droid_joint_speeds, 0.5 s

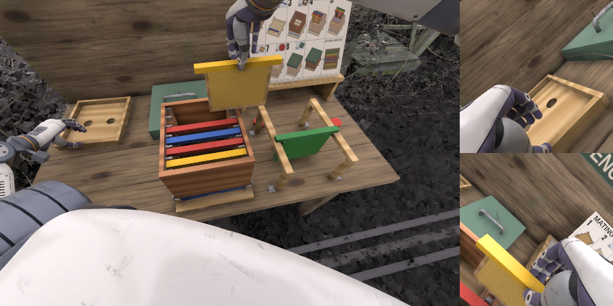R joints 111 8 -84 91 -97 73 -130, 507 132 351, 0 -1 -100, 79 61 0, 15, tips 16 31 124, 21 62 125, 4 60 125, -12 57 121, -28 59 109. L joints -33 35 63 94 87 -54 -46, 319 682 67, 42 7 -91, -89 -14 -42, 37, tips 15 -21 125, 21 -72 125, 4 -73 125, -12 -73 122, -28 -75 110. Torso joints 654. Base. Head 19 57. Camera 117 22 572, 52 17 -84, 32 -95 0

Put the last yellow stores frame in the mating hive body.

[0.18, -0.44, -0.13, -0.20, 0.07, -0.09, 0.29, 1.00, 0.000, 0.000, 0.000, 0.000, 0.000, 0.000, 0.000, 0.000, 0.000, 0.000, 0.000, 0.000, 0.000, 0.000, 0.000, 0.00, 0.00, 0.00, 0.01, -0.01, 0.00, 0.01, 0.62, 0.000, 0.000, 0.000, 0.000, 0.000, 0.000, 0.000, 0.000, 0.000, 0.000, 0.000, 0.000, 0.000, 0.000, 0.000, -0.002, 0.000, 0.000, 0.000, 0.00, 0.00]
